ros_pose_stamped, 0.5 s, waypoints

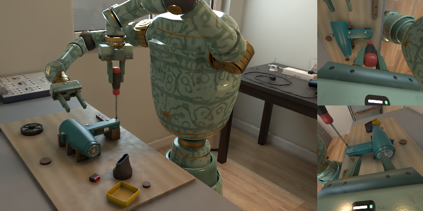R 472 -158 120, 0 91 -42, 100 1 1, 56. L 368 -37 245, 1 1 -100, -97 25 0, 29. Base. Camera 926 902 586, -58 -72 -37, -79 61 4
right_pose: {position: {x: 0.4722, y: -0.1578, z: 0.1198}, orientation: {x: -0.592, y: -0.601, z: -0.382, w: 0.377}}
right_gripper: {position: 0.0555}
left_pose: {position: {x: 0.3677, y: -0.0374, z: 0.2450}, orientation: {x: -0.614, y: 0.789, z: 0.001, w: 0.004}}
left_gripper: {position: 0.0288}
base: {forward: 0.0000, left: 0.0000, turn_left: 0.000}

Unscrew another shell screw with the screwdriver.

right_pose: {position: {x: 0.4727, y: -0.1581, z: 0.1195}, orientation: {x: -0.592, y: -0.601, z: -0.382, w: 0.377}}
left_pose: {position: {x: 0.3662, y: -0.0391, z: 0.2407}, orientation: {x: -0.953, y: 0.303, z: -0.002, w: 0.003}}
left_gripper: {position: 0.0012}
